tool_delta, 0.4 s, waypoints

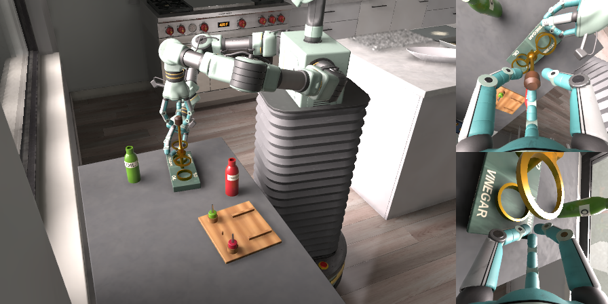R -229 838 1282, -29 63 -72, -92 -39 3, 9, tips 0 -12 147, 11 6 147, -11 7 147. L -172 649 1195, 0 100 0, -1 0 100, 38, tips 0 27 146, 23 -14 146, -23 -14 146. Base. Camera 880, 0 55 84, 100 0 0

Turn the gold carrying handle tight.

R493499503500498500504t500494503i500500500m500500500 L500500500500500372501t500500500i500500500m499500500 B500499500
